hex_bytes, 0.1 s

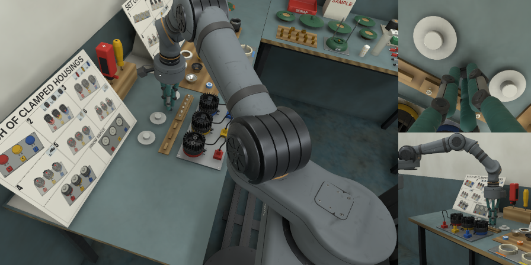R -43 693 677, -1 100 0, -85 0 53, 12. Base. Camera 1521, 8 78 62, 99 -10 0

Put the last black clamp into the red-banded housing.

8017F873F7F780486DF0E800800800
